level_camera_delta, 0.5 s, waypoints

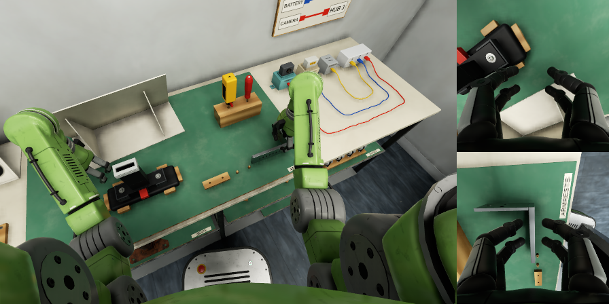R 201 645 421, -1 100 0, 39 0 -92, 30, tips 19 -23 147, 18 23 146, -18 23 146, -18 -23 147. L -435 636 286, 0 100 0, -99 0 13, 46, tips 18 31 147, 18 -31 147, -18 -31 147, -18 31 146. Base. Camera 743, 0 86 50, 100 0 0

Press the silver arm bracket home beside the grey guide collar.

R498531501501501499499t500500500i500500501m500500501r500500500 L500500500500500500501t500500500i500499500m500499500r500501500
